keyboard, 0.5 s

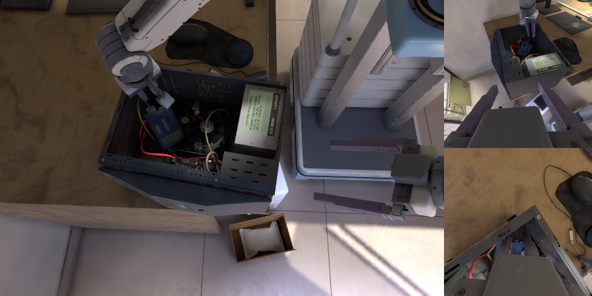R -205 617 367, -12 96 25, 77 -7 63, 20. L 145 462 126, -71 64 28, 37 0 93, 80. Camera 728, -5 94 34, 100 5 0

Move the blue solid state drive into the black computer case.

R> d2 f6 s7 e1 j6 z8
